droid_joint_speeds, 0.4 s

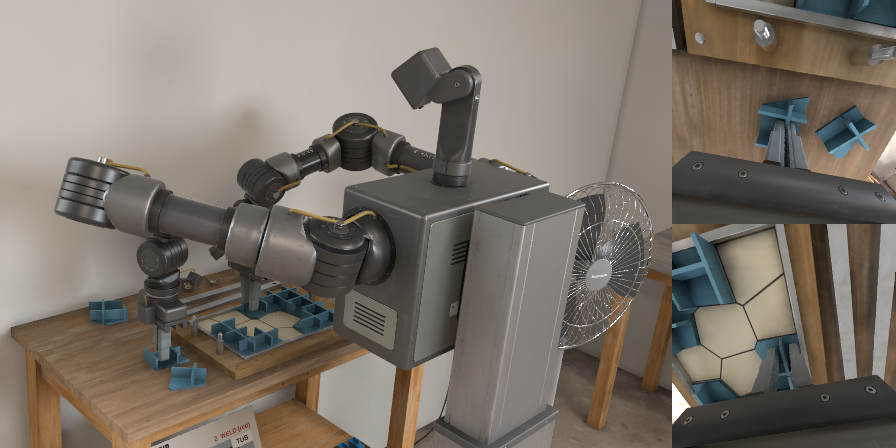R joints 100 -11 -112 78 -68 15 90, 506 55 40, 0 0 -100, 100 0 0, 17. L joints 106 44 -124 118 -65 0 -114, 453 314 22, 0 0 -100, -100 8 0, 3. Torso joints 711. Base. Camera -739 1078 808, 66 -67 -33, -69 -72 8

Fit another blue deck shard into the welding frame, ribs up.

[0.06, 0.03, 0.06, 0.03, -0.05, 0.04, 0.06, 0.85, 0.11, 0.01, 0.04, 0.05, -0.08, 0.10, 0.11, 1.00, 0.000, 0.000, 0.000, 0.000]
